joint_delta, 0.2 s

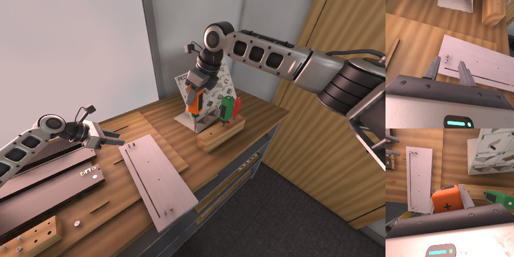R joints 92 22 -81 71 88 -78 -1, 584 -59 274, 23 27 -93, 76 -65 0, 42. L joints 41 45 -37 76 89 -60 -50, 571 247 116, 40 -59 -70, -83 -56 0, 44. Torso joints 480. Base. Camera 124 -9 540, 75 -8 -66, -10 -99 0

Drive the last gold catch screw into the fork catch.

R501501501501500499501490 L507505491507485491496475 B500500500
